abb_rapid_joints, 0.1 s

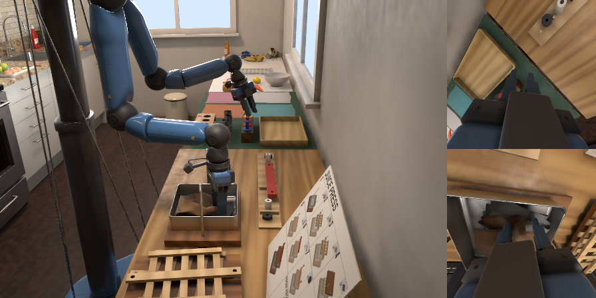R joints 30 -7 98 -4 -90 -38, 350 -387 69, -1 -7 -100, 14 -99 7, 44. L joints -1 10 95 3 -85 -68, 568 193 171, 33 -6 -94, -89 -35 -29, 23. Torso joints 842. Base. Camera 232 -1426 709, 12 91 -40, 99 -14 -3
T_ROB_R: MoveAbsJ [29.8,-6.5,97.9,-3.7,-89.9,-37.9], vmax, fine, tool0;
T_ROB_R: g_MoveTo 44.4;
T_ROB_L: MoveAbsJ [-1.3,9.6,95.5,2.9,-85.4,-68.3], vmax, fine, tool0;
T_ROB_L: g_MoveTo 22.9;
Set_torso [842.2];
Set_base [0.0,0.0,0.0];

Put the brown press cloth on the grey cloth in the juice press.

T_ROB_R: MoveAbsJ [29.9,-6.4,96.3,-3.7,-88.4,-37.8], vmax, fine, tool0;
Set_base [-0.1,0.1,0.0];
